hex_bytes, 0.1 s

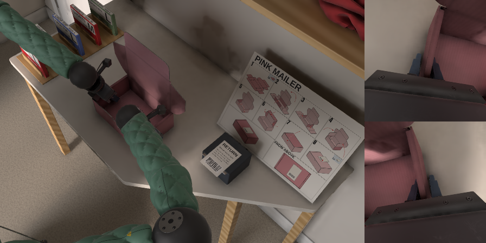R -95 1161 737, 31 90 30, 70 0 -72, 22. L -260 1161 910, 31 90 29, 69 0 -72, 22. Base. Camera 1185, 0 82 57, 100 0 0

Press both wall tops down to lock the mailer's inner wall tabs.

8268057BD800800800CC28218007BC800800800CC2800800800
